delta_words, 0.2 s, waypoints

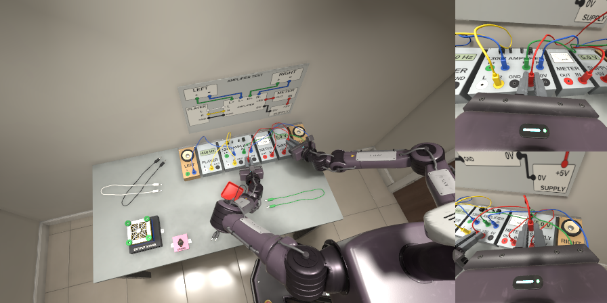R 309 1102 612, -43 51 74, 86 0 50, 11. L 111 1198 558, -9 37 93, 99 0 10, 11. Base. Camera 2067, 0 89 45, 100 0 0

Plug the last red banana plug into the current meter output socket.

R right 1 tipaway 0 close 11 L up 2 tipaway 0 close 11 B500500500
